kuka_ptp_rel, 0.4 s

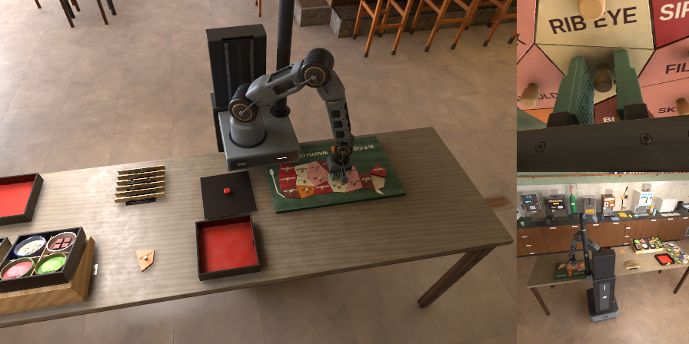R joints -62 44 116 0 19 62, 242 345 23, 0 0 -100, 0 -100 0, 21. Torso joints 564. Base. Camera 1076 -150 1148, -63 12 -77, 19 98 0

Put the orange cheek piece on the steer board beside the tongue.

PTP_REL {A1 4.73, A2 -8.65, A3 3.44, A4 0.06, A5 5.21, A6 -4.78}
GRIP(32.3)
